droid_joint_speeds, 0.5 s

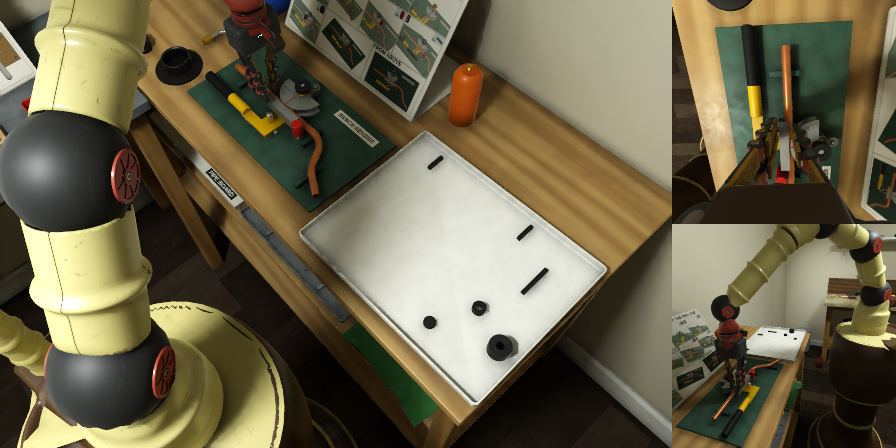R joints -31 33 28 72 0 47 -48, 608 345 71, 0 0 -100, 98 -20 0, 22. Torso joints 266. Camera 68 -328 943, 36 35 -86, 61 -79 -7

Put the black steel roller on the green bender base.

[0.21, -0.37, 0.11, 0.36, 0.02, -0.10, -0.09, 0.84, 0.000]
